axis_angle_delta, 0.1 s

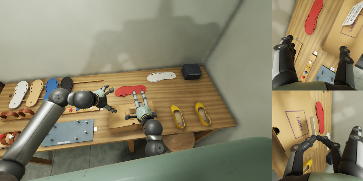R 448 -83 964, 76 10 -64, 65 -7 76, 0, tips 0 -12 145, 23 95 136, 0 3 145, -23 90 138. L 518 78 984, 44 -34 -83, -89 -30 -35, 126, tips 0 76 145, 23 -74 147, 0 -74 147, -23 -74 146. Base. Head -10 56. Camera 123 -10 1630, 55 -10 -83, -17 -99 0

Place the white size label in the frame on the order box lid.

right position: -1.1 2.2 -0.2; rotation: 0.77 0.54 0.34 0.7; thumb: 0.0 0.4 -0.2; index: 0.0 0.1 -0.1; middle: 0.0 -0.2 0.0; ring: 0.0 0.0 0.1
left position: -0.1 -2.1 -0.7; rotation: 0.17 -0.12 -0.98 0.6; thumb: 0.0 0.0 0.0; index: 0.0 0.0 0.0; middle: 0.0 0.0 0.0; ring: 0.0 0.0 0.0
base: 0.0 0.0 0.0
